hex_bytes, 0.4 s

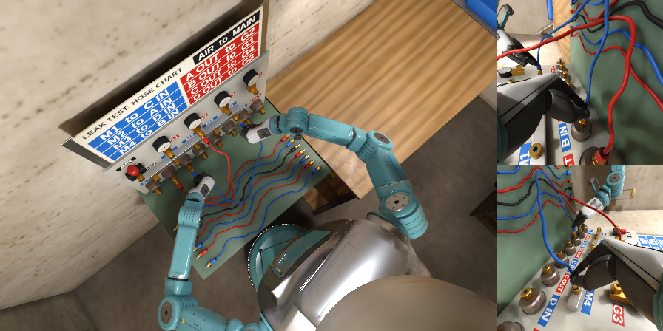R -6 1058 410, -44 72 54, -78 0 -63, 0, tips 15 37 124, 16 55 125, 7 44 71. L -193 1164 249, -46 72 52, -75 0 -66, 0, tips 15 -38 125, 17 -55 127, 6 -45 63. Base. Camera 2104, 0 97 25, 100 0 0

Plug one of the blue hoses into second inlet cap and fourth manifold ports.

8627E97BC7E78167E2DEA8047E57FA7F98127FF80080080078D81E853800800800FFF800800800800800800800800800800800800
